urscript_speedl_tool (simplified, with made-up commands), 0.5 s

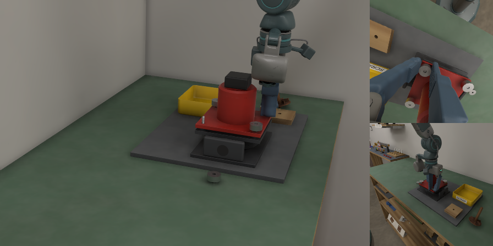R 197 401 1137, 1 100 0, -20 0 -98, 25. Camera 488, 1 36 93, 100 -4 0

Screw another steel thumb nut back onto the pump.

speedl(in_tool([0.016, -0.013, 0.001, -0.01, -0.01, -1.53]), a=5)
rq_move(159)
